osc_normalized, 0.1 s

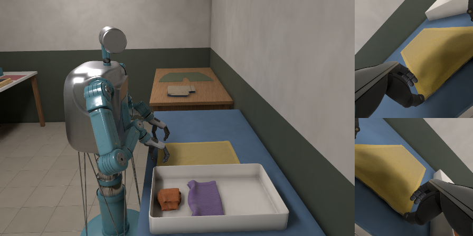R 300 -125 48, 2 0 -100, 100 0 2, 35, tips 15 22 125, 21 72 126, 4 72 125. L 301 129 48, 3 0 -100, -100 1 -3, 35, tips 15 -22 124, 21 -72 126, 4 -72 125. Base. Camera 377 -1420 791, 2 93 -37, 100 -2 -2

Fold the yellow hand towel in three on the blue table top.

[0.006, 0.002, -0.041, 0.000, 0.001, 0.014, 0.27, 0.000, 0.000, 0.000, 0.000, 0.000, 0.000, 0.000, 0.000, 0.000, -0.003, 0.004, -0.040, 0.000, 0.000, 0.000, 0.26, 0.000, 0.000, 0.000, 0.000, 0.000, 0.000, 0.000, 0.000, 0.000, 0.000, 0.000, 0.000]
